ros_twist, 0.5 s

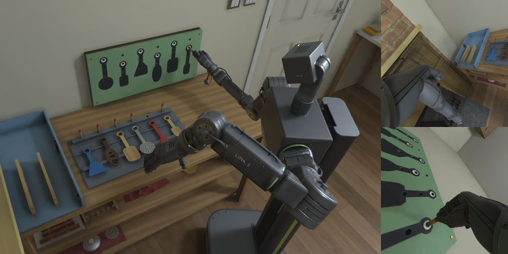R 376 -717 255, 52 -86 5, 53 36 76, 0, tips 13 38 104, 21 43 106, 5 43 105, -8 34 51, -18 33 46. L 503 295 547, 0 -1 -100, -100 0 0, 81, tips 13 10 103, 18 -89 104, 3 -90 105, -11 -90 102, -24 -88 86. Base. Camera 511 854 1276, -7 -70 -71, -99 0 10

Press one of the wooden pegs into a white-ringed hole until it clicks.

right_twist: {linear: {x: -0.013, y: 0.019, z: -0.001}, angular: {x: 0.00, y: 0.00, z: 0.00}}
right_gripper: {position: 0.000}
right_thumb: {thumb_x: 0.000, thumb_y: 0.000, thumb_z: 0.000}
right_index: {index_x: 0.000, index_y: 0.000, index_z: 0.000}
right_middle: {middle_x: 0.000, middle_y: 0.000, middle_z: 0.000}
right_ring: {ring_x: 0.000, ring_y: 0.000, ring_z: 0.000}
right_little: {little_x: 0.000, little_y: 0.000, little_z: 0.000}
left_twist: {linear: {x: -0.001, y: -0.002, z: 0.001}, angular: {x: 0.00, y: 0.00, z: 0.00}}
left_gripper: {position: 0.081}
left_thumb: {thumb_x: 0.000, thumb_y: 0.000, thumb_z: 0.000}
left_index: {index_x: 0.000, index_y: 0.000, index_z: 0.000}
left_middle: {middle_x: 0.000, middle_y: 0.000, middle_z: 0.000}
left_ring: {ring_x: 0.000, ring_y: 0.000, ring_z: 0.000}
left_little: {little_x: 0.000, little_y: 0.000, little_z: 0.000}
cmd_vel: {linear: {x: 0.000, y: 0.000}, angular: {z: 0.000}}
